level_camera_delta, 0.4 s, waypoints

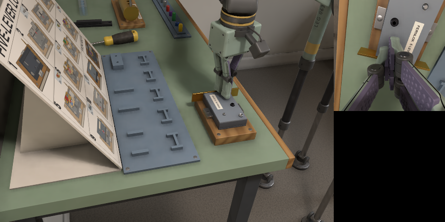R 136 406 583, -1 100 -1, -87 -1 -49, 0. Camera 467, 2 63 77, 100 -3 0

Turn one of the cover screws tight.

R500524501501536499501
